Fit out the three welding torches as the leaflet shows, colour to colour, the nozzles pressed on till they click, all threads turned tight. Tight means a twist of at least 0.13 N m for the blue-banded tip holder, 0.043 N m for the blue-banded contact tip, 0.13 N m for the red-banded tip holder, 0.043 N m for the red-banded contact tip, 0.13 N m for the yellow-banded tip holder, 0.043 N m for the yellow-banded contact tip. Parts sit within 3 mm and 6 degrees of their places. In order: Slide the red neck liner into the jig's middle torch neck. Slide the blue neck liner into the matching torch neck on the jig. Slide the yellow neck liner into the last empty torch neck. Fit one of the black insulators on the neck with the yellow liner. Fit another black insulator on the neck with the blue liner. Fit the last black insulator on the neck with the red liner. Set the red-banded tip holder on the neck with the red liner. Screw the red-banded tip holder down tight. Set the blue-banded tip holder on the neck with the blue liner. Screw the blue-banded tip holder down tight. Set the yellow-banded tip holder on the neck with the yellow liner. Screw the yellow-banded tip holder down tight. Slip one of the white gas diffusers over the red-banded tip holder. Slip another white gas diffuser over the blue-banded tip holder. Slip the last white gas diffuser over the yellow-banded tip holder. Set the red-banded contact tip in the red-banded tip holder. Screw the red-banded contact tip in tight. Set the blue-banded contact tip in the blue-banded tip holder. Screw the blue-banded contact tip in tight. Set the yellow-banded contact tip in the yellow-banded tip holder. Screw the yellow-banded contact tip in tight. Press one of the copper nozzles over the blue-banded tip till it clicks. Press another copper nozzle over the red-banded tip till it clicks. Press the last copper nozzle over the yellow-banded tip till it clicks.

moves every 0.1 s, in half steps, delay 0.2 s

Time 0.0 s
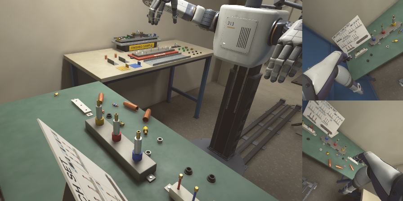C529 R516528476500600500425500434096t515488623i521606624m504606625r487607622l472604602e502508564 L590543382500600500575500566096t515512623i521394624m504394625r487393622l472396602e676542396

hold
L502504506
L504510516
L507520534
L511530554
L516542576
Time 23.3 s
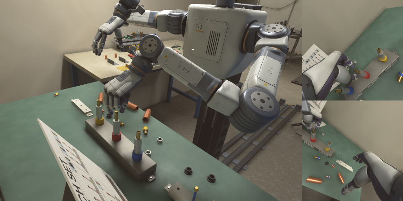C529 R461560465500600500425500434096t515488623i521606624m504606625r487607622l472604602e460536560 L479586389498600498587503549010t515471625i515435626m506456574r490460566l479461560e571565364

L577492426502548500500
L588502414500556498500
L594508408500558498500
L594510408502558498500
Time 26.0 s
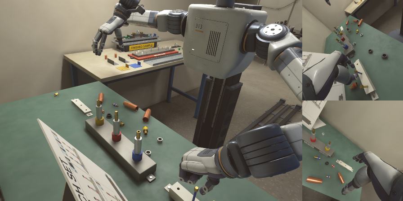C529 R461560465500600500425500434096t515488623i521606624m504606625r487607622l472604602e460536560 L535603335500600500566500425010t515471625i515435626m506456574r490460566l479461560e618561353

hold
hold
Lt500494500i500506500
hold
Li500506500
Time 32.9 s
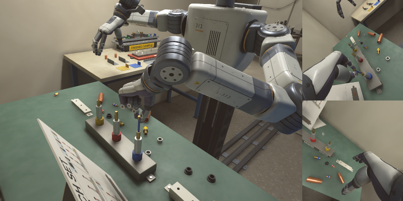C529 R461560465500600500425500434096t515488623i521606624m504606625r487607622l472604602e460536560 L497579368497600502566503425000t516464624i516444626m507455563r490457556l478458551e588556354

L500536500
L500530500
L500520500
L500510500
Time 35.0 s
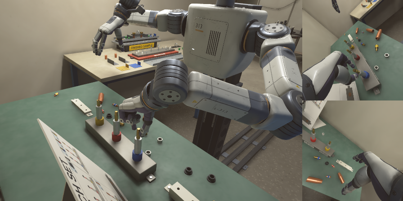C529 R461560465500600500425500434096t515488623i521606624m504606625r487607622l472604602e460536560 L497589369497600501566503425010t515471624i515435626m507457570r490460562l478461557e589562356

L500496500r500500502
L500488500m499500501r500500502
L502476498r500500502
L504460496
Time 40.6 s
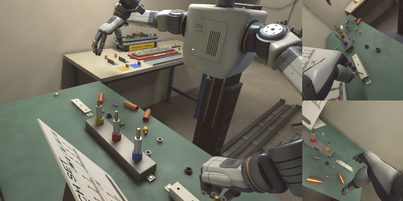C529 R461560465500600500425500434096t515488623i521606624m504606625r487607622l472604602e460536560 L544598325501600500567499426000t515465625i516445626m506456564r490459557l478459552e621557353

L486398514
L469414531
L447438553
L429464569
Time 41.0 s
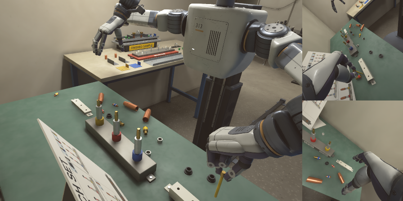C529 R461560465500600500425500434096t515488623i521606624m504606625r487607622l472604602e460536560 L543578326500600499567499426000t515465625i516445626m506455563r490457556l478458551e619550351

L418482584
L410490590e446504499
L408494592e440502501
L408494594
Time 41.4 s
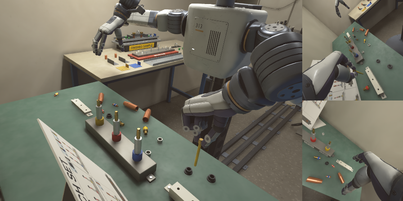C529 R461560465500600500425500434096t515488623i521606624m504606625r487607622l472604602e460536560 L530569340501600499567499425000t515465625i516445626m506455563r490457556l478458551e611550350

L408494594
L408494594
L408492594
L408494594
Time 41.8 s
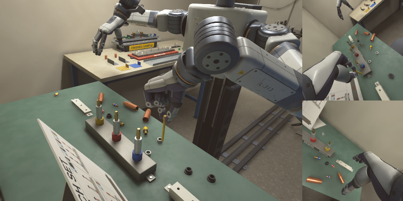C529 R461560465500600500425500434096t515488623i521606624m504606625r487607622l472604602e460536560 L511568359501600500567499425000t515465625i516445626m506455563r490457556l478458551e597550351

L408494594e414490526
L410494592
L410492592
L408494592
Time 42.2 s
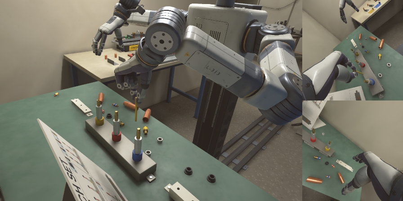C529 R461560465500600500425500434096t515488623i521606624m504606625r487607622l472604602e460536560 L492566378501600500567499425000t515465625i516445626m506455563r490457556l478458551e579550356

L410494592
L410494592
L422500582
L435504563e443482547
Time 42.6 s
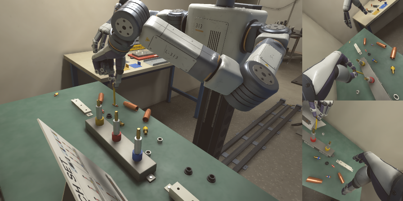C529 R461560465500600500425500434096t515488623i521606624m504606625r487607622l472604602e460536560 L473565397501600500567499425000t515465625i516445626m506455563r490457556l478458551e560547365

L457508543t502486496
L476508522
L490506510
hold
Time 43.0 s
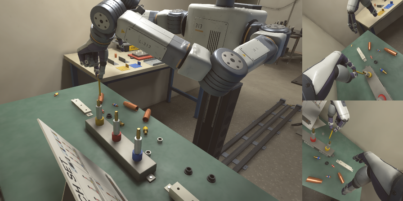C529 R461560465500600500425500434096t515488623i521606624m504606625r487607622l472604602e460536560 L460565410501600499567499425000t515465625i516445626m506455563r490457556l478458551e548544375

hold
hold
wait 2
L500504498
L500510498
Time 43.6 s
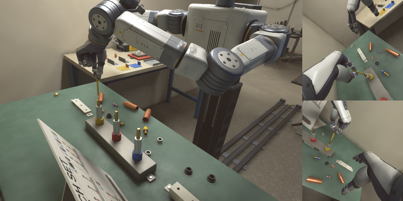C529 R461560465500600500425500434096t515488623i521606624m504606625r487607622l472604602e460536560 L458566412501600500567499425000t515464625i516444626m506455563r490457556l478458551e547544376

L500516500
L500516500
L500514500
L500510500
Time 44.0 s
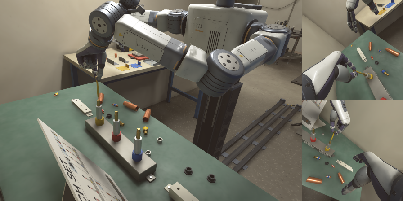C529 R461560465500600500425500434096t515488623i521606624m504606625r487607622l472604602e460536560 L458568412501600499567499425000t515464625i516444626m506455563r490457556l478458551e547545376

hold
L500502500
hold
hold
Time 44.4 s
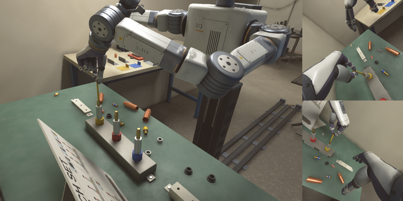C529 R461560465500600500425500434096t515488623i521606624m504606625r487607622l472604602e460536560 L458570412501600500567499425000t515464625i516444626m506455563r490457556l478458551e547546376

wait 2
L500502500
L500504500
L500508498
L500506498
L500506500
hold
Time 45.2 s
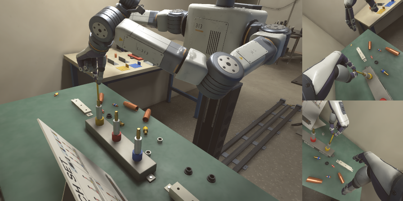C529 R461560465500600500425500434096t515488623i521606624m504606625r487607622l472604602e460536560 L458571411501600500567499425000t515464625i516444626m506455563r490457556l478458551e548547376

hold
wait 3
L500504500498500500500
L502510500
L502520500
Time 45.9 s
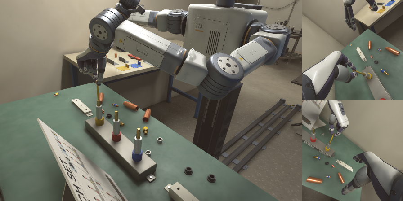C529 R461560465500600500425500434096t515488623i521606624m504606625r487607622l472604602e460536560 L458572411501600500567499425000t515464625i516444626m506455563r490457556l478458551e548547376

L500530500
L500538500
L500542500500502502500
L500542500
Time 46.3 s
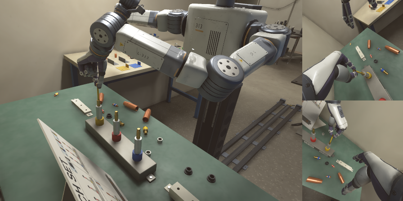C529 R461560465500600500425500434096t515488623i521606624m504606625r487607622l472604602e460536560 L458575411501600499567499426000t515464625i516444626m506455563r490457556l478458551e548549376

L500542500500500500500
L500536500
L500530500
L500518500
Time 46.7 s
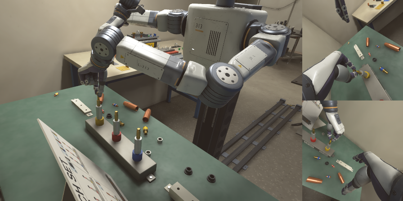C529 R461560465500600500425500434096t515488623i521606624m504606625r487607622l472604602e460536560 L458584411500600499566499425000t515464625i516444626m506455563r490457556l478458551e549554376

L500510500
L500504500
L500502500
hold
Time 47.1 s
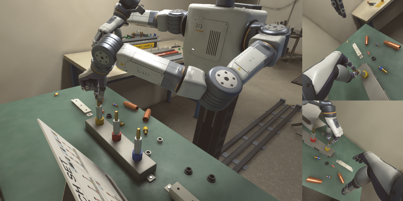C529 R461560465500600500425500434096t515488623i521606624m504606625r487607622l472604602e460536560 L458588411500600499566499425000t515464625i516444626m506455563r490457556l478458551e550557377

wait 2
Lt502488496i502510497
Lt501500500i500495501m500504509r500500501
Lt500519503i502474503m499494539r500502502l500501501
Lt499538501i505460500m498460559r500502506
Lt500540499i504462498m500443551r500502508l500501504
Lt500529496i503475495m501445524l501502507
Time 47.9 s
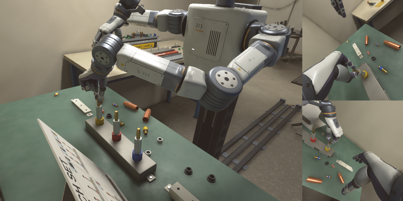C529 R461560465500600500425500434096t515488623i521606624m504606625r487607622l472604602e460536560 L459588411500600499566499425004t516467625i516437628m506460575r490458557l478458551e550557377

Lt500517496i504485496m501470503r500500504
Lm501486499r500500502
Lr500500502l500500502
hold
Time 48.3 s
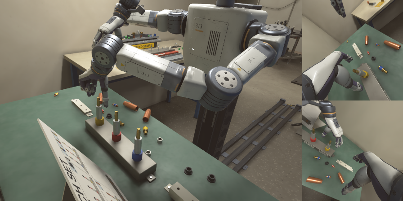C529 R461560465500600500425500434096t515488623i521606624m504606625r487607622l472604602e460536560 L458589411500600499566499425093t515508624i521400626m506399626r490460564l479461558e550557377

Lt500490502i500503500m500507500
R496502500500494500500 L500496500t500483502i500510500m500512500
R490506502500488500500 L500492500t500484501m500512500
R480512504500478500500 L502488506500494500500t500489500m500512500
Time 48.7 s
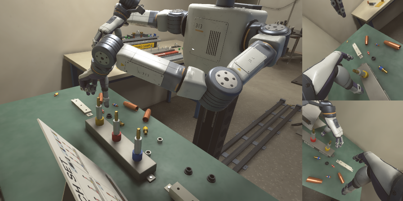C529 R461560465500600500425500434096t515488623i521606624m504606625r487607622l472604602e460536560 L458589411500600499566499425096t515510623i523399626m506395625r490460566l478461560e550557377

R472518505500468500500 L502490516500488500500t500490500i501507499m500512500
R464522507500460500500 L505500528500478500500t500486500i500510500m500512500e510500490
R458522507500456500500 L507512538500470500500t500487500i500511500m500512500
R460522507500456500500 L509522546500462500500t500490500i500511500m500512500
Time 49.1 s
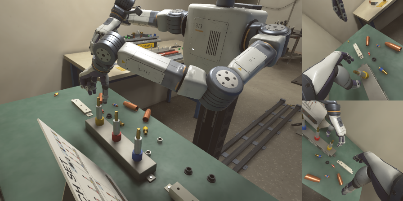C529 R457562466500600500435500424096t515488623i521606624m504606625r487607622l472604602e463536565 L459587413500600499569499428067t515493625i523409626m506411625r490460566l478461560e550556376

R466520505500462500500 L509528556502456500500t500492500i500511500m500512500
R476514504498472500500 L509530558502454500500t500498500i500511500m500505500
R484508502498482500500 L509532558502454500500t500497500i500506500m500504500
R492504502 L509534554500454500500t500498499i500502499
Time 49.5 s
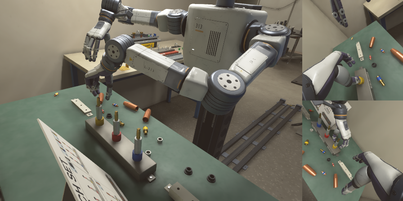C529 R450567467500600501461501408096t515488623i521606624m504606625r487607622l472604602e467536570 L460590422500600499585499448039t515479625i524424626m506426625r490460566l478461560e552559375

L509538550500454500500t500493498i500502499m500505499r500500498l501500498
R500500500500500500500 L507544538500454500500t500498500m500501500r500500499l501500500
R500500500 L505550528500454500500t500495499i500504500m500502499r500500498l500500499
L502556514500456500500t500503501i500500501m500499501r500500501l500500501
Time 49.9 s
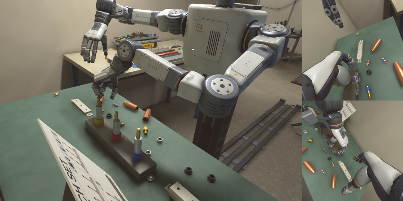C529 R448568467500600500468500405096t515488623i521606624m504606625r487607622l472604602e467536570 L462597433501600499597499478029t515475624i524430625m506431625r490460566l478461560e551564379

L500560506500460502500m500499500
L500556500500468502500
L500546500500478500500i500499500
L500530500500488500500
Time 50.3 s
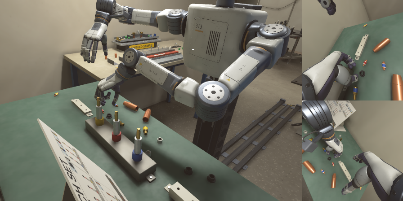C529 R448568467500600500468500405096t515488623i521606624m504606625r487607622l472604602e467536570 L463608437500600500600500508028t515474624i524432626m506431625r490460566l479461559e550572385

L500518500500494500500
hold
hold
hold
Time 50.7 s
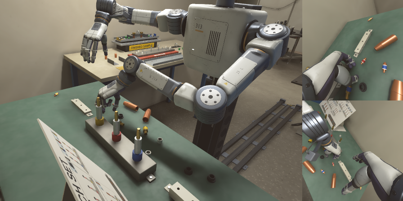C529 R448568467500600500468500405096t515488623i521606624m504606625r487607622l472604602e467536570 L463615437500600500598500519030t515476624i524431626m506431625r490460566l479461560e551576388

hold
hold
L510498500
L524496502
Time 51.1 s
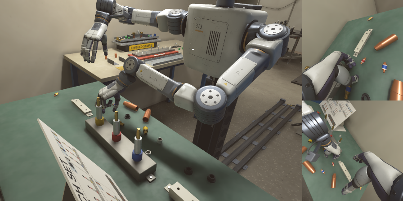C529 R448568467500600500468500405096t515488623i521606624m504606625r487607622l472604602e467536570 L463616437500600500598500520030t515476624i524431626m506431625r490460566l479461560e551576388

L542494501e520500478
L554494503
L554496503
L546502503
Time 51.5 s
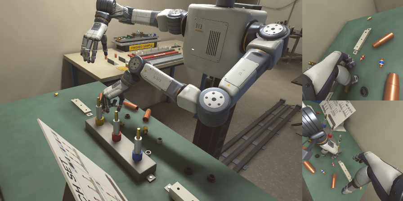C529 R448568467500600500468500405096t515488623i521606624m504606625r487607622l472604602e467536570 L468615437500600500598500519030t515476624i524431626m506431625r490460566l479461560e553576386

L528506501
L512510502
hold
L500502500
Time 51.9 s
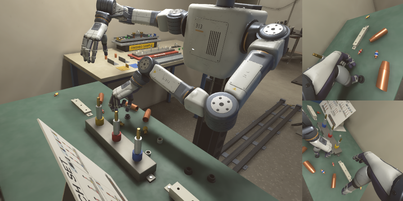C529 R448568467500600500468500405096t515488623i521606624m504606625r487607622l472604602e467536570 L477615437500600500598500520030t515476624i524431626m506431625r490460566l479461560e558578382

hold
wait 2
L508498502
L518494502
L524496502
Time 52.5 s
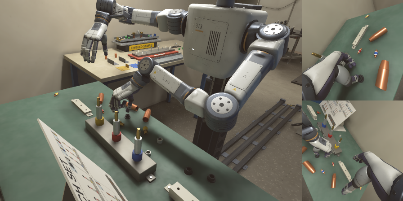C529 R448568467500600500468500405096t515488623i521606624m504606625r487607622l472604602e467536570 L477616437500600500598500520030t515476624i524431626m506431625r490460566l479461560e558578382

L526498501
L520504502
L512506502
hold
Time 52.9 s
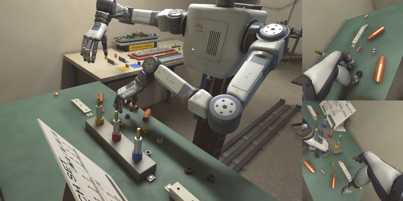C529 R448568467500600500468500405096t515488623i521606624m504606625r487607622l472604602e467536570 L482615438500600500598500520030t515476624i524431626m506431625r490460566l479461560e561579380

hold
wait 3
L500494500
L500488500
L500478500
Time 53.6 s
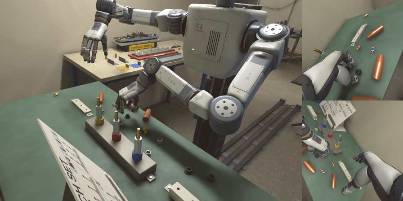C529 R448568467500600500468500405096t515488623i521606624m504606625r487607622l472604602e467536570 L482616438500600500598500520030t515476624i524431626m506431625r490460566l479461560e562580380

L502468500
L500450500
L500436502e478468494
L500428500e476462494
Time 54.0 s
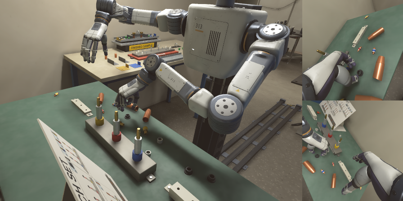C529 R448568467500600500468500405096t515488623i521606624m504606625r487607622l472604602e467536570 L483612438500600500598500520030t515476624i524431626m506431625r490460566l479461560e561578380

L500430500e478464494
L500446500
L500466500
L500482500
